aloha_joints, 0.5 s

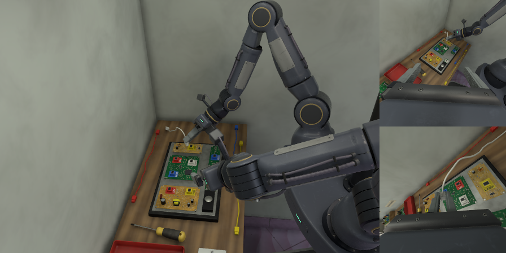R joints 29 26 -4 127 -40 -26 -132, 468 -340 937, 74 7 -67, -45 -69 -57, 14. L joints -9 11 -5 107 38 57 93, 429 62 1166, 14 -78 -61, -96 -27 13, 110. Torso joints 565. Base. Camera 534 680 1778, -6 -79 -61, -99 12 -5
[-0.166, 0.183, -0.081, 1.869, 0.670, 0.992, 1.616, 1.00, 0.502, 0.451, -0.078, 2.223, -0.699, -0.459, -2.302, 0.13, 0.565, 0.000, 0.000, 0.000]

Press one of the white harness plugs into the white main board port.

[-0.165, 0.184, -0.081, 1.869, 0.671, 0.992, 1.615, 1.00, 0.317, 0.625, -0.312, 2.347, -0.387, -0.903, -2.860, 0.00, 0.565, 0.000, 0.000, 0.000]
